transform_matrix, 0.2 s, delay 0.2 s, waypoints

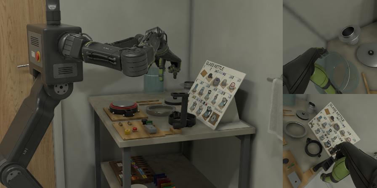R 446 -285 254, 1 1 -100, 98 22 1, 47, tips 16 5 124, 15 90 125, 6 43 74, -10 41 66, -22 39 59. L 728 281 160, -1 2 -100, -99 -16 1, 96, tips 15 23 117, 21 -113 119, 4 -115 120, -12 -112 118, -28 -108 99. Base. Camera -560 -1783 623, 49 84 -24, 87 -50 0
right matrix: -0.218 0.976 0.006 0.446 0.976 0.218 0.009 -0.285 0.007 0.007 -1.000 0.254; gripper: 0.047; thumb: 0.016 0.005 0.124; index: 0.015 0.090 0.125; middle: 0.006 0.043 0.074; ring: -0.010 0.041 0.066; little: -0.022 0.039 0.059
left matrix: 0.156 -0.988 -0.011 0.728 -0.988 -0.156 0.016 0.281 -0.018 0.008 -1.000 0.160; gripper: 0.096; thumb: 0.015 0.023 0.117; index: 0.021 -0.113 0.119; middle: 0.004 -0.115 0.120; ring: -0.012 -0.112 0.118; little: -0.028 -0.108 0.099
base: 0.000 0.000 0.000

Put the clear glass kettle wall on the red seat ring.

right matrix: -0.218 0.976 0.000 0.448 0.976 0.218 0.009 -0.284 0.008 0.002 -1.000 0.252; gripper: 0.046; little: -0.021 0.040 0.060
left matrix: 0.154 -0.988 -0.018 0.730 -0.988 -0.154 0.012 0.280 -0.015 0.016 -1.000 0.160; thumb: 0.013 -0.001 0.124; index: 0.020 -0.097 0.124; middle: 0.005 -0.107 0.122; ring: -0.011 -0.104 0.121
base: -0.061 -0.008 -0.017
